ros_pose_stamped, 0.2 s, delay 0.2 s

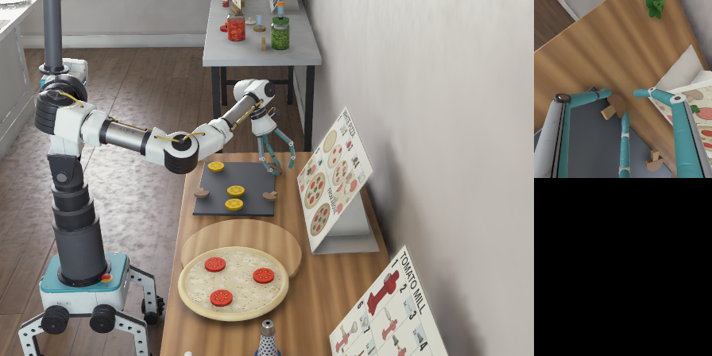R 735 -27 21, 37 -9 -92, 28 -94 21, 50, tips 0 -32 200, 26 15 199, -25 20 199. Base. Camera 607 -1894 1066, 4 86 -50, 100 -4 0
pose: {position: {x: 0.7353, y: -0.0269, z: 0.0207}, orientation: {x: 0.967, y: 0.160, z: 0.181, w: 0.078}}
gripper: {position: 0.0496}
thumb: {thumb_x: 0.0000, thumb_y: -0.0322, thumb_z: 0.1995}
index: {index_x: 0.0257, index_y: 0.0149, index_z: 0.1992}
middle: {middle_x: -0.0245, middle_y: 0.0200, middle_z: 0.1989}
base: {forward: 0.0000, left: 0.0000, turn_left: 0.000}

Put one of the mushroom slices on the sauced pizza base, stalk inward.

pose: {position: {x: 0.7369, y: -0.0276, z: 0.0340}, orientation: {x: 0.968, y: 0.159, z: 0.179, w: 0.077}}
gripper: {position: 0.0324}
thumb: {thumb_x: 0.0000, thumb_y: -0.0274, thumb_z: 0.1986}
index: {index_x: 0.0228, index_y: 0.0129, index_z: 0.1990}
middle: {middle_x: -0.0251, middle_y: 0.0119, middle_z: 0.1988}
base: {forward: 0.0000, left: -0.0001, turn_left: 0.000}
